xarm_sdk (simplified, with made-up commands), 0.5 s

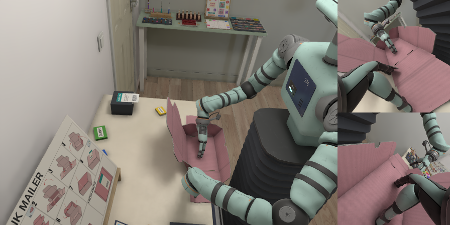R 374 -47 12, 8 3 -100, 2 100 3, 81, tips 12 -11 103, 17 89 104, 4 89 105. L 415 170 31, -9 -5 -99, -12 99 -4, 81, tips 13 11 103, 17 -89 104, 3 -90 106. Base. Camera 540 779 907, 0 -77 -64, -100 -4 6
right.set_servo_cartesian([374.1, -47.0, 12.0, 178.2, 4.4, 178.4])
right.set_gripper_position(850)
right.move_thumb(12.5, -11.1, 103.0)
right.move_index(17.3, 89.2, 104.2)
right.move_middle(3.7, 89.3, 104.7)
left.set_servo_cartesian([414.7, 169.6, 30.8, -177.5, -5.7, -173.4])
left.set_gripper_position(850)
left.move_thumb(12.7, 10.6, 103.2)
left.move_index(17.4, -89.0, 104.3)
left.move_middle(3.2, -89.8, 105.6)
base.move(0.0, 0.0, 0.0)

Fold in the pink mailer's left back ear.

right.set_servo_cartesian([374.3, -48.7, 5.1, 178.9, 4.1, 178.4])
right.move_thumb(13.5, -9.1, 104.0)
right.move_middle(2.8, 91.3, 106.7)
left.set_servo_cartesian([411.0, 100.5, 41.0, -177.0, 6.1, -178.8])
left.move_thumb(12.5, 10.9, 103.5)
left.move_index(17.8, -89.0, 104.3)
base.move(0.1, 0.1, 0.0)
